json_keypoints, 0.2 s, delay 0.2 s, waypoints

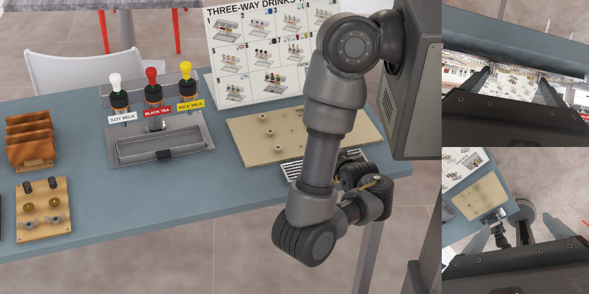R 457 -7 447, 0 0 -100, 0 -100 0, 110. L 320 222 26, 83 22 -51, -26 97 0, 102. Base. Camera -840 465 1131, 74 2 -67, 0 -100 -3
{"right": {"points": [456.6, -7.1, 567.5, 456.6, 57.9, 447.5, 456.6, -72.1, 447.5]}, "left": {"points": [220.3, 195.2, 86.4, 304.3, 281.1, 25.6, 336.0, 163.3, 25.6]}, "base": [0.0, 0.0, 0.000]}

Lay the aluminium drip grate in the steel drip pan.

{"right": {"points": [456.6, -7.1, 567.5, 456.5, 57.9, 447.6, 456.6, -72.1, 447.5]}, "left": {"points": [219.4, 213.8, 115.9, 305.2, 294.8, 55.6, 334.2, 186.6, 55.7]}, "base": [0.8, 0.0, 0.000]}
